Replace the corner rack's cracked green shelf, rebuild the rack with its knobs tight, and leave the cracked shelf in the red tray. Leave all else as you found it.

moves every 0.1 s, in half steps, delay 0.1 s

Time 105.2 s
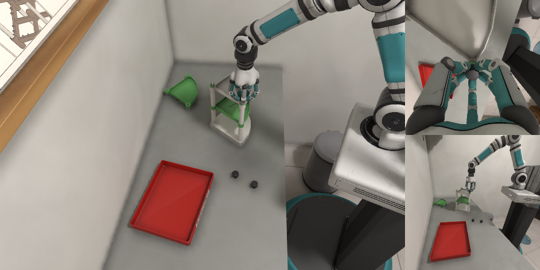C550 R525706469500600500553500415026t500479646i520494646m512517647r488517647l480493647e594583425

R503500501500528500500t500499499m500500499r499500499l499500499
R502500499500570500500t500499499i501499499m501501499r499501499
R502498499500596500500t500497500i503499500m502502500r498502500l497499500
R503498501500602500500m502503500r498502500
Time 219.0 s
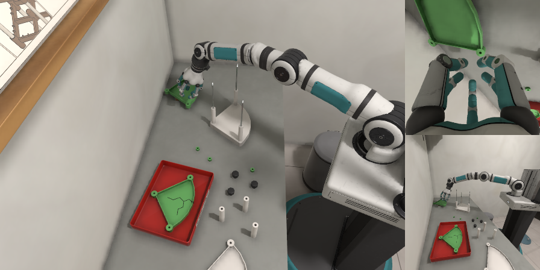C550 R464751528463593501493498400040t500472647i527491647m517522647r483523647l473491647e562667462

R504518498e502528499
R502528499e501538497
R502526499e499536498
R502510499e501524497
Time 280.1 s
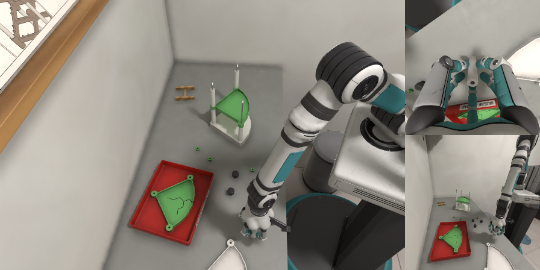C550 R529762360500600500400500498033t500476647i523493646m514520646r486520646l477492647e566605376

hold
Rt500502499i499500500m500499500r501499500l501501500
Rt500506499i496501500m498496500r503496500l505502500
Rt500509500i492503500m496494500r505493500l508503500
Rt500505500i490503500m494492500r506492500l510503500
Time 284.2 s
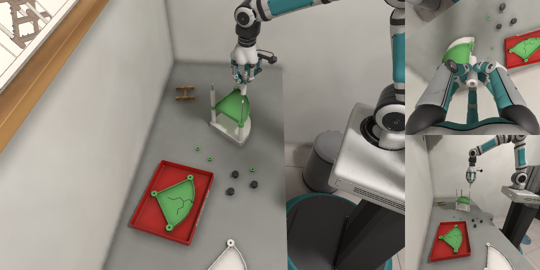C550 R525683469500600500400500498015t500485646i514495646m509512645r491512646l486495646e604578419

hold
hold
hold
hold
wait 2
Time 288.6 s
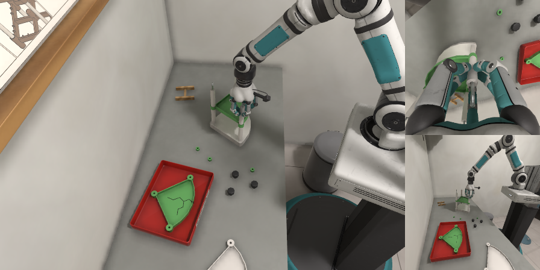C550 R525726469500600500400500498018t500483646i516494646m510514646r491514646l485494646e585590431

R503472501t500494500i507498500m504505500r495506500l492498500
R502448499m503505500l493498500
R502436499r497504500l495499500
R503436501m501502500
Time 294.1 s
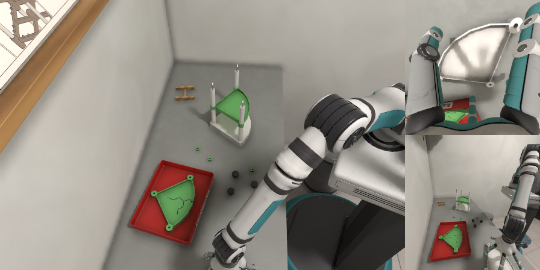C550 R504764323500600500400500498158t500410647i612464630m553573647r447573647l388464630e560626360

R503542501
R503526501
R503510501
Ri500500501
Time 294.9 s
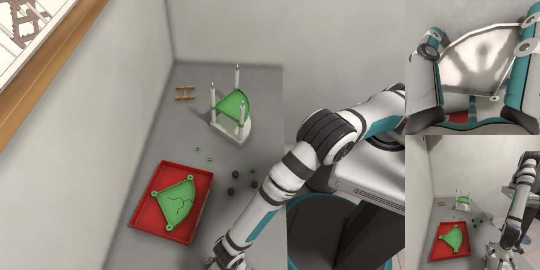C550 R504776323500600500400500498158t500410647i613463629m553573647r447573647l388464630e558634358

Rt500510500i501500499m495492500r505492500
Rt500510500m494492500r506492500
Rt500508500m494492500r506492500
Rt500506499m494492499r506492499
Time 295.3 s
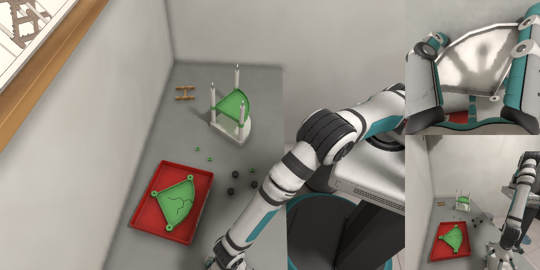C550 R504776323500600500400500498142t500421647i611464631m547564647r453564647l388464630e558634358

Rt500505499m495493499r505493499
Rt500500501m499498500r502498500
Rt500513503i499500501m492490502r508490502l502501502
Rt500526502i496501503m486482501r514482501l505502504
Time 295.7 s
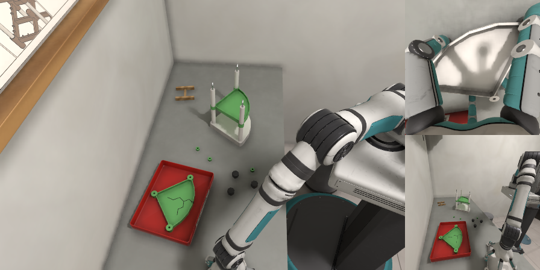C550 R504776323500600500400500498132t500423646i611464631m544559646r457558646l388464630e558634358

Rt500531500i494502505m483478500r517478500l508502506
Rt500531499i494502505m481475498r519475498l507502506
Rt500533497i494502505l505502504
Rl505502504
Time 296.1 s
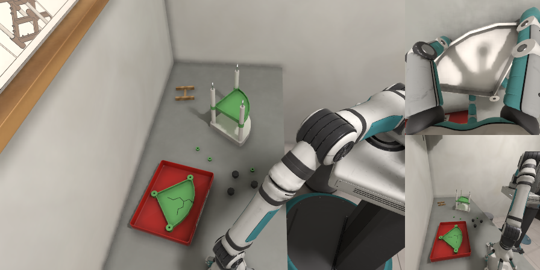C550 R504776323500600500400500498129t500426648i607465634m543558647r458557647l395466636e558634358

Ri494502505
R503490501
R503476501
R501456502
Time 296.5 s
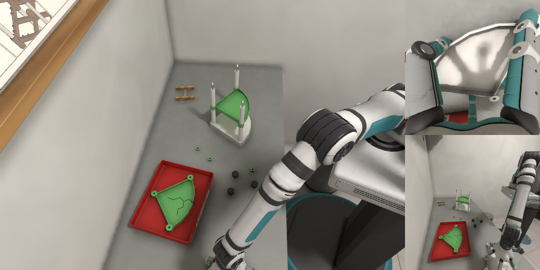C550 R504776323500600500400500498129t500426647i606465635m543558647r458558647l394465635e558634358

R503438505t500532498i494502505m481474498l506502505
R505424527
R507418560
R508418588
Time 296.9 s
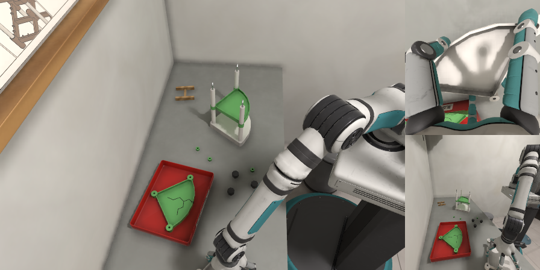C550 R504764326500600500400500498129t500426647i606465635m543558647r458558647l395466636e561624361

R509426604
R509430608
R510432610
R510434610
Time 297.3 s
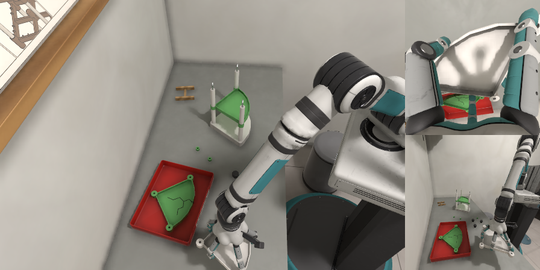C550 R506748347500600499400500498129t500426647i606465635m543558647r458558647l395466636e566607375

R510434610
R509434611
R509432611
R510432610
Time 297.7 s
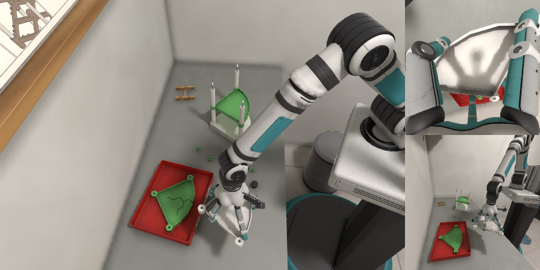C550 R508734370500600499400500498129t500426647i606465635m543558647r458557647l395466636e573594389

R510432610
R510434610
R510434613
R510434613
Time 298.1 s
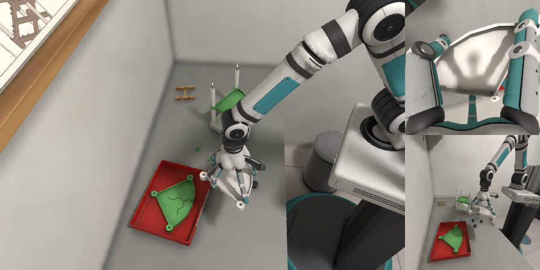C550 R510722391500600499400500498129t500426647i606465635m543559647r458558647l395466636e583586400

R510432613
R510438613
R510446617
R510458621
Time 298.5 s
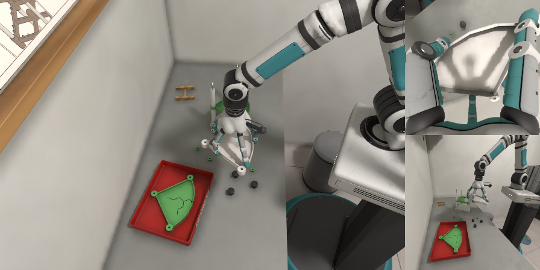C550 R512706418500600499400500498129t500426647i606465635m543559647r458558647l395466636e593581408

R512470625
R511482628
R511492628
R511496628
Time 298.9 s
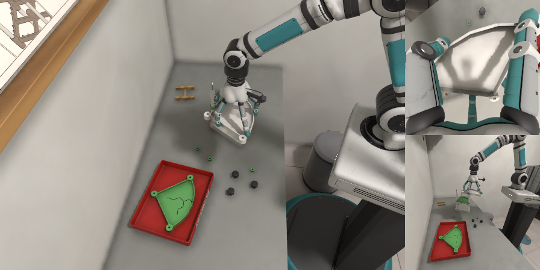C550 R515700444500600499400500498129t500426647i606465635m543559647r458558647l395466636e595581416

R512498629
R513498629
R513498627m480474498r520475498
R510498614
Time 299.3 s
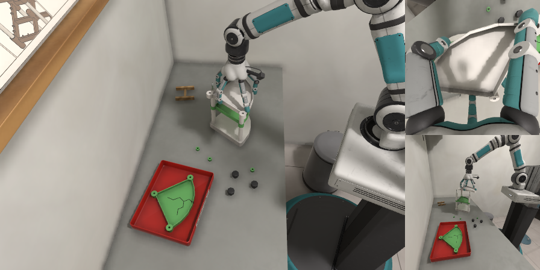C550 R517699472500600499400500498129t500426647i606465635m543559647r458558647l395466636e592584426

R509500599
R507500578
R507500555
R504500534
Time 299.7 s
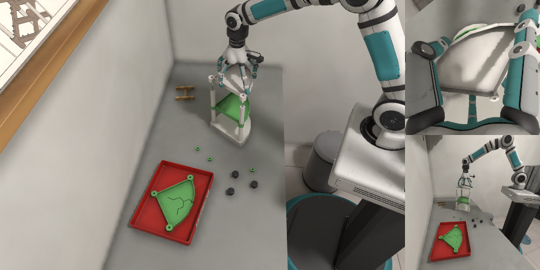C550 R519700493500600499400500498129t500426647i606465635m543559647r458558647l395466636e589590436

hold
hold
hold
hold
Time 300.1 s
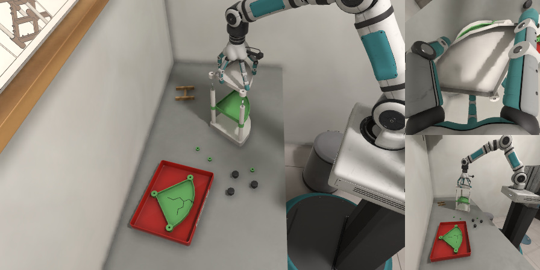C550 R519700498500600500400500498129t500426647i606465635m543559647r458558647l395466636e588591439

R503498501
R502498499
hold
hold
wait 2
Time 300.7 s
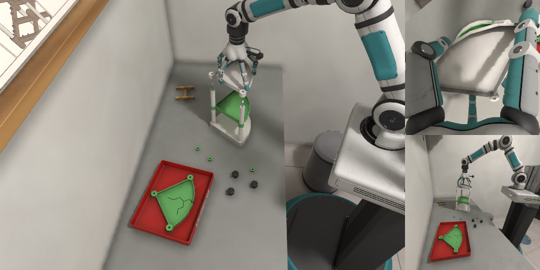C550 R519700498500600500400500498129t500426647i606465635m543559647r458558647l395466636e588591438

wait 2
R503514501500498500500
R504528503
R504528503
R503518501
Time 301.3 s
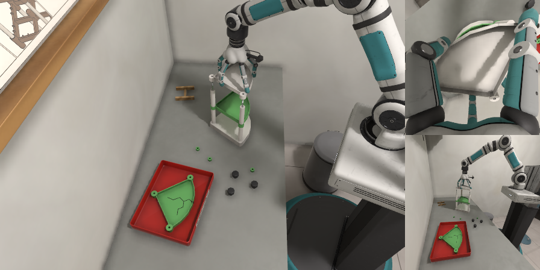C550 R520704498500600500400500497129t500426647i606465635m543559647r458558647l395466636e587592439

R502512499
R502508499
R502508499
R502506499
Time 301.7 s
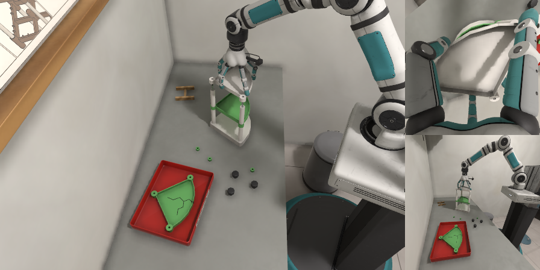C550 R520707498500600500400500497129t500426647i606465635m543559647r458558647l395466636e586593440

hold
hold
hold
R503516501
R503530501
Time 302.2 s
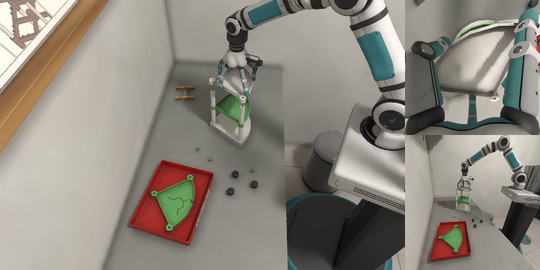C550 R520708498500600500400500497129t500426647i606465635m543559647r458558647l395466636e586593441

R502532499
R502522499
R504516498
R504512500
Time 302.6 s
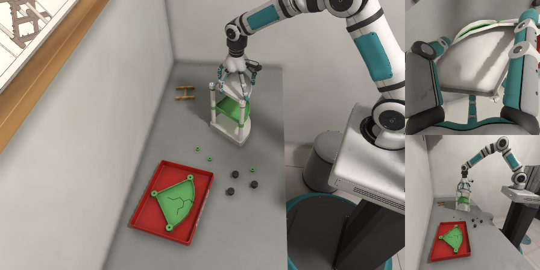C550 R519714498500600500400500497129t500426647i606465635m543559647r458558647l395466636e584596442

R503506501
hold
R502500499498498501500
hold
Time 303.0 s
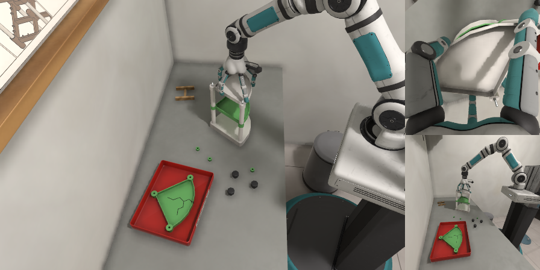C550 R520716498500600500400500497129t500426647i606465635m543559647r458558647l395466636e584596443

hold
Rt501524500i496501503m484480500r515481500l502501501
Rt500508501i498501501m495493501r505494501l501500501
Rt500499500i499500500m500501500r500501500l499500500
Ri499500501
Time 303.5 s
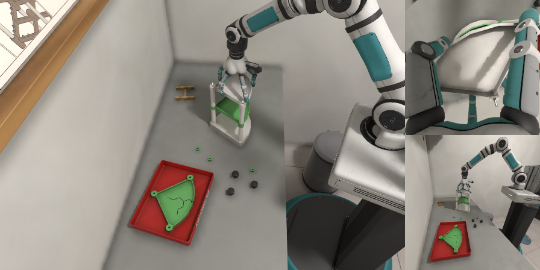C550 R520716498500600500400500497130t500426647i606465635m543559647r458558647l395465636e584596443

Ri498501502m500501500r500501500
R502494499t500499500l501500501
R502476499t500498500i499501501m501502500r499502500
R502454499t500494500i502499498m504505500r496505500l498499498
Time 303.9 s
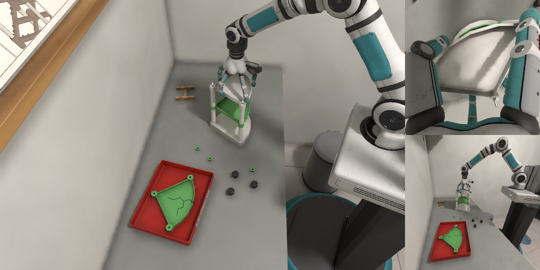C550 R520716498500600500400500497134t500424647i607465635m545561647r457560647l394465635e584596443

R503434501t500492500i505498496m506508500r494507500l495499496
R503424501t500492500i505498495m506508500r494508500l494498495
R502426499i504499496m503504500l495499495
R500436500t500499500i503499497m500501500
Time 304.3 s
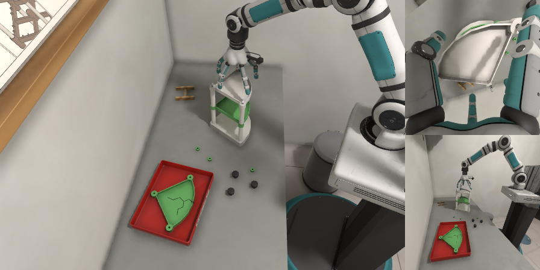C550 R520704498500600500400500497153t500415647i610464632m550569647r451567647l391464633e588592439

R500452500i502499498l497499497
R503466501
R503480501i504499496l496499496
Ri504499496l496499496
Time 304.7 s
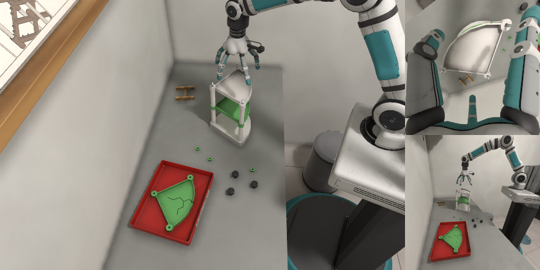C550 R519694498500600500400500497156t500414647i609464633m551570647r449570647l391464633e590589437

hold
Rl498499498
Rl498499498
Rl496499496
Rl496499497
hold
Rl499500499
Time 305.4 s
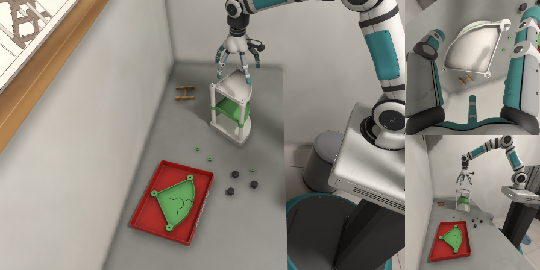C550 R520692498500600500400500497156t500414647i609465633m550570647r449570647l388464630e591589437

hold
hold
Ri503499498l501500501
Rt500499500i497501503m501501500r499501500l507502506
Rt500497500i487505509m502502500r499502500l517505512
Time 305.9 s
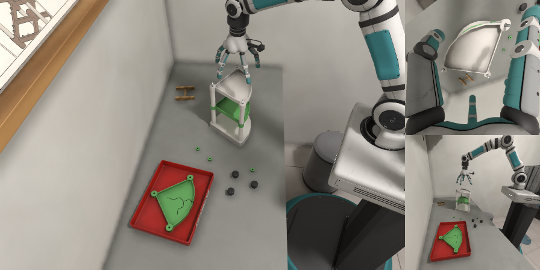C550 R520692498500600500400500497156t500414647i609464632m550570647r449570647l388464630e591589437

Rt500496500i479507513m502503500r498502500l523507515
Ri480506511r499502500l520507512
Ri488504506r499501500l512504506
hold
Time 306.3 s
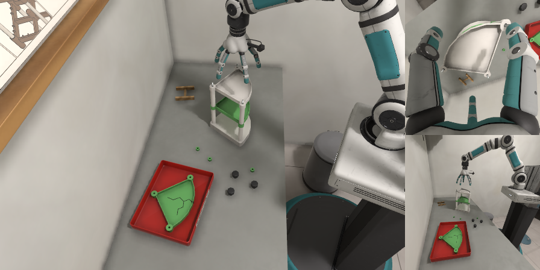C550 R520692498500600500400500497158t500410647i589471645m553573646r447573646l411471645e591589437

hold
hold
R480502479t500504500i496501500m498497500r502497500l504501500
R454506459t500507500i493502500m496494500r504494500l507502500
R430510440t500510500i491503500m494492500r506492500l509503500
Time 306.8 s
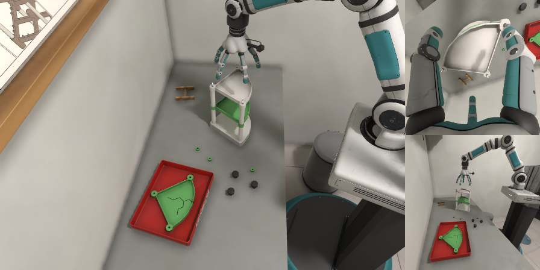C550 R518692496500600499400500497158t500411647i585473647m552572647r448572647l415472647e590589436

R416514427t500510500i491503500m494492500r506492500l509503500
R408516420t500508500i490503500m494492500r506492500l510503500
R408516420t500506500i490503500m494492500r506492500l510503500
R409520421t500505500i490503500m494491500r507491500l511504500
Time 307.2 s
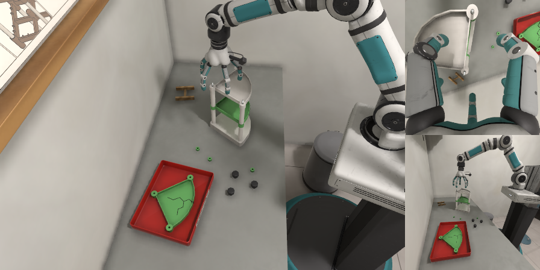C550 R500696482500600500400500497137t500424647i573476647m545562647r455562647l427476647e580594433

R412528424t500506500i490503500m493491500r507491500l511504500
R425556435501502502500t500507500i490503500m493491500r507491500l511504500
R444584450t500507500i490503500m493491500r507491500l511503500
R469606471t500508500i490504500m494491500r507491500l511503500
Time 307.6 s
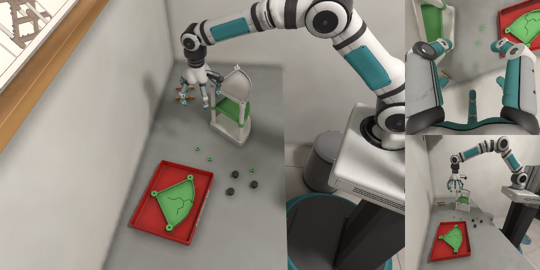C550 R481703466501600500400501497114t500431647i561480647m537551647r463551647l440481647e568603429

R488616490t500508500i489504500m493490500r507490500l511503500
R500624500t500509500i489504500m493490500r507490500l511504500
R505624502t500509500i489504500m493490500r507490500l511504500
R505622502t500509500i489503500m493491500r507490500l511504500
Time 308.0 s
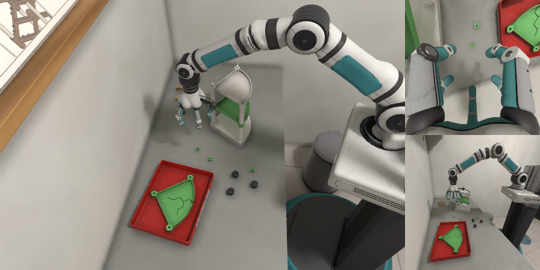C550 R476725462500600500400500498092t500440647i550484647m530541647r470541647l452484647e558615430

R503616501t500510500i489503500m493491500r507490500l511504500
R503602501t500510500i489503500m493491500r507491500l511504500
R503584501t500511500i489504500m493490500r507491500l511504500
R503562501t500511500i488504500m493490500r507491500l511503500
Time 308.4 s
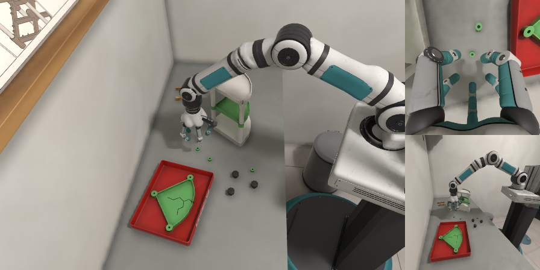C550 R476754462500600500400500498062t500454647i535488647m521529647r480528647l466489647e552629433

R503542501t500511499i494502499m497495499r503495499l506501499
R503520501t500511499i494502499m497495499r503495499l506501499
Rt500511500i496501500l503501500
Rt500503500i498501500m499499500r501499500l501501500
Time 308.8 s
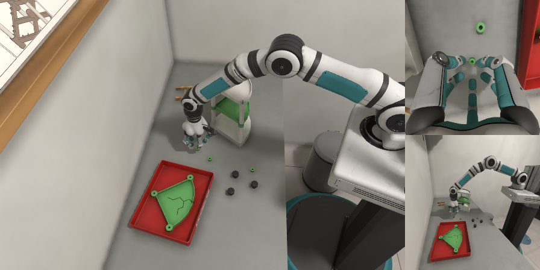C550 R476764462500600500400500498040t500467646i525492647m515521647r485520646l476492646e549636434

Rt500506497i488504495m493490495r507490495l511504495
Rt500502500i499501500m500499500r500500501l501500500
Rt500503501m501501501r499501501
Rt500502501
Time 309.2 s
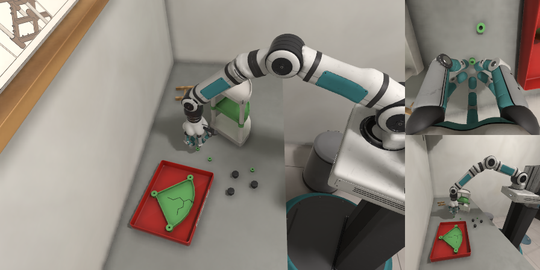C550 R476764462500600500400500498025t500475645i518494645m511514644r490515644l483494644e549636434

R502496504t500505497i492502496m495494496r505494496l507503496
Rt500501500i501499500m500501500r499501500l499500500
Rm501502501
hold
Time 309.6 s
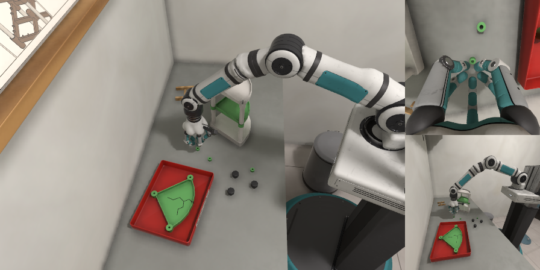C550 R476764462500600500400500498022t500478645i517494645m510514644r490515644l483494644e549636434

hold
hold
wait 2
R504516498
R504536498
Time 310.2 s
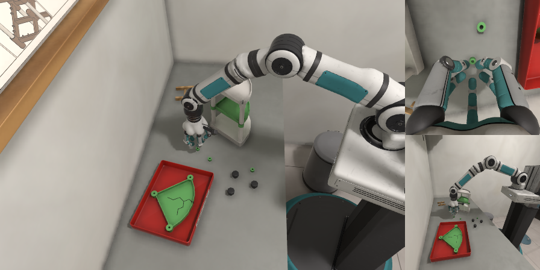C550 R476764462500600500400500498030t500477647i522493646m513518646r487518646l479493646e549636434

R503548501
R503546501
R504536500
R503526501
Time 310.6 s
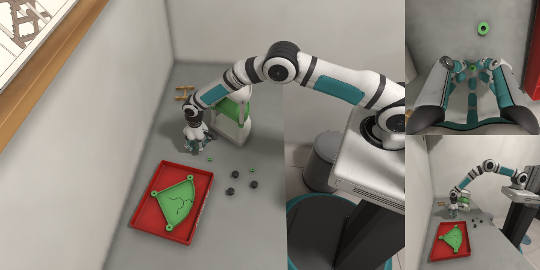C550 R476773462500600500400500498030t500477647i522493646m513518646r487518646l479493646e548643435

R501512502
R503502501
hold
hold
Rt500503500i497501500m498498500r502498500l502501500
